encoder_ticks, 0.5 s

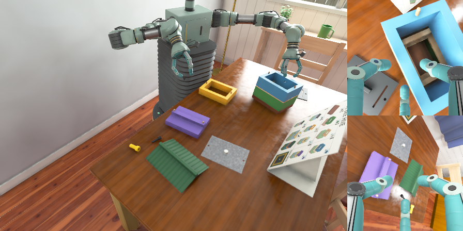R joints 107 70 -85 135 -149 100 -83, 504 -326 278, 76 -7 -64, 28 -87 42, 50, tips 0 -33 146, 28 17 146, -28 17 146. L joints 99 48 -95 75 -102 74 -77, 666 303 169, 41 -28 -87, 6 -94 33, 57, tips 0 37 147, 31 -18 146, -31 -19 146. Torso joints 259. Base. Camera 1231 -853 807, -62 39 -68, 51 86 3
3265,2840,1080,3581,350,3190,1099,50,0,-33,146,28,17,146,-28,17,146,3169,2597,967,2906,891,2891,1177,57,0,37,147,31,-18,146,-31,-19,146,259,0,0,2048

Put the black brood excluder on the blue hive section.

3265,2840,1080,3581,350,3190,1099,50,0,-33,147,29,17,147,-29,17,147,3300,2617,896,2916,771,3006,1233,58,0,37,147,32,-19,146,-31,-19,146,259,0,0,2048
